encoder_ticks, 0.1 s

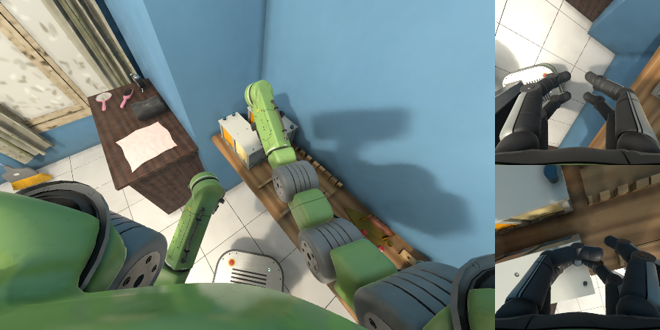R joints -26 37 36 35 116 137 -60, 623 13 975, 10 -18 -98, -86 -51 0, 11, tips 18 21 110, 18 49 147, -18 16 147, -18 -15 147. L joints -11 -55 57 111 35 -127 -142, 334 191 884, 22 12 -97, 94 -27 18, 20, tips 19 18 147, 18 -18 147, -18 -18 147, -18 18 146. Torso joints 718. Base. Camera 102 13 1552, 54 9 -84, 17 -99 0
1749,2474,2461,2446,3364,3608,1363,11,18,21,110,18,49,147,-18,16,147,-18,-15,147,1923,1425,2697,3311,2451,602,433,20,19,18,147,18,-18,147,-18,-18,147,-18,18,146,718,0,0,2048

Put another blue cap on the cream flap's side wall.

1749,2474,2460,2446,3365,3606,1364,14,18,20,111,18,51,147,-18,17,147,-18,-16,147,1923,1425,2698,3310,2451,602,433,21,19,18,147,18,-19,146,-18,-18,147,-18,18,146,718,0,0,2048
